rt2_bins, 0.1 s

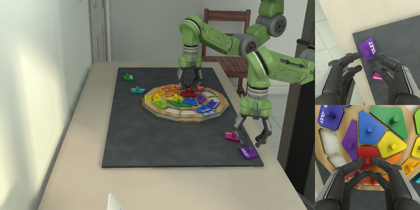R 486 -163 57, -1 0 -100, 94 -35 0, 8, tips 18 -12 147, 18 13 146, -18 7 144, -18 -6 144. L 530 284 52, 0 0 -100, 76 -64 0, 27, tips 18 21 146, 18 -21 147, -18 -21 146, -18 21 146. Base. Camera 1261 1057 632, -42 -81 -42, -89 45 2

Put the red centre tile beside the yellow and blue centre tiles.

0 128 128 128 128 128 128 255 128 128 128 128 128 128 128 128 128 128 128 128 128 128 128 128 128 128 202 128 128 128 128 128 128 128 128 128 128 128 128 128 128 128
